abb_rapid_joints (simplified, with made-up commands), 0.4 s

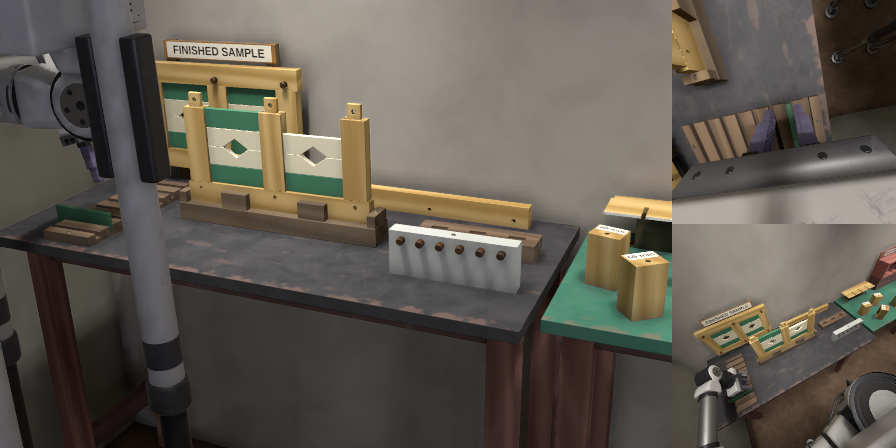R joints -103 90 95 107 77 85 87, 553 313 131, 0 -25 -97, -100 1 0, 27. Torso joints 675. Base. Camera -643 -821 630, 82 43 -37, 45 -89 -4
MoveAbsJ [-103.0,90.4,94.5,107.2,76.8,84.7,87.4], v10, fine, tool0;
g_MoveTo 27.1;
Set_torso [675.5];
Set_base [0.0,0.0,0.0];

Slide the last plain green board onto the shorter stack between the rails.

MoveAbsJ [-102.6,88.4,98.3,99.3,79.0,83.0,95.1], v200, fine, tool0;
Set_torso [669.6];
Set_base [-0.2,-0.1,0.0];
